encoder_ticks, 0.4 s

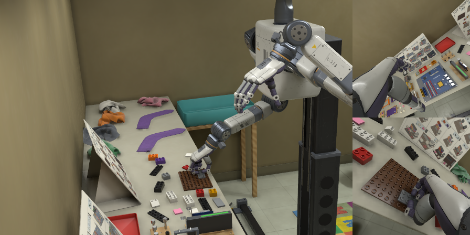R joints -22 14 -18 105 -13 -46 32, 362 -183 12, 1 0 -100, 100 -4 1, 4, tips 18 33 105, 18 61 106, 6 43 74, -10 40 66, -21 39 60. L joints -45 66 90 131 92 -98 18, 309 451 537, 0 0 -100, -100 0 0, 96, tips 15 12 123, 21 -106 124, 4 -106 125, -13 -107 122, -28 -104 102. Torso joints 855. Base. Camera 715 1605 948, -14 -93 -34, -98 17 -7
1798,2209,1848,3244,1902,1523,2412,4,18,33,105,18,61,106,6,43,74,-10,40,66,-21,39,60,1541,2803,3069,3544,3099,935,2252,96,15,12,123,21,-106,124,4,-106,125,-13,-107,122,-28,-104,102,855,0,0,2048

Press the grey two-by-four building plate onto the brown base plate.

1804,2203,1848,3197,1897,1553,2417,5,18,34,106,17,62,107,6,43,74,-10,40,66,-21,39,60,1539,2811,3065,3541,3097,939,2257,96,15,12,123,21,-106,124,4,-106,125,-13,-107,122,-28,-104,102,854,0,0,2048
